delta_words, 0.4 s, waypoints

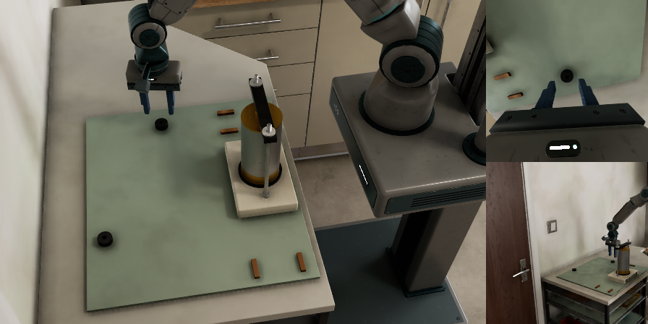R -186 987 995, 0 100 0, -100 0 3, 43. Base. Camera 1059, 0 76 65, 100 0 0

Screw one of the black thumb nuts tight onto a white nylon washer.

R down 47 away 1 tipaway 0 B500500500
